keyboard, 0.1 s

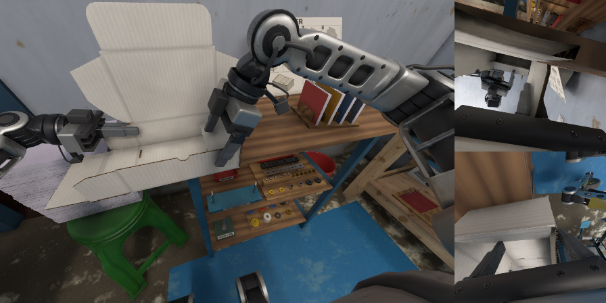R -28 213 266, -43 90 0, 29 14 -95, 98. L -237 216 323, 95 18 27, -27 0 96, 3. Base. Head -15 42. Camera 1112, 0 67 74, 100 0 0

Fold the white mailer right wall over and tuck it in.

R> d7 s7 i1 q5 l4 x1 L> x1
